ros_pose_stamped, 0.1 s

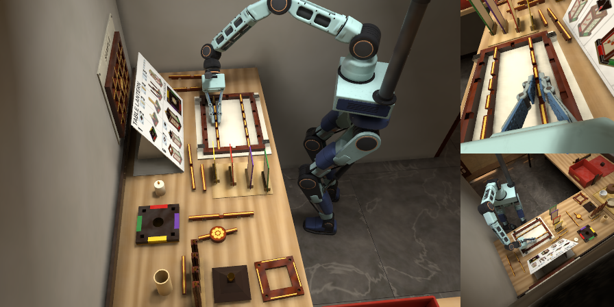R 561 254 32, -26 73 -63, 94 34 1, 11. Base. Camera 204 1422 1173, 16 -65 -74, -97 -24 0
pose: {position: {x: 0.5613, y: 0.2541, z: 0.0323}, orientation: {x: -0.519, y: -0.739, z: -0.249, w: 0.350}}
gripper: {position: 0.0112}
base: {forward: 0.0000, left: 0.0000, turn_left: 0.000}

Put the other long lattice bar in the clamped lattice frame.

pose: {position: {x: 0.5613, y: 0.2541, z: 0.0313}, orientation: {x: -0.520, y: -0.740, z: -0.247, w: 0.347}}
gripper: {position: 0.0304}
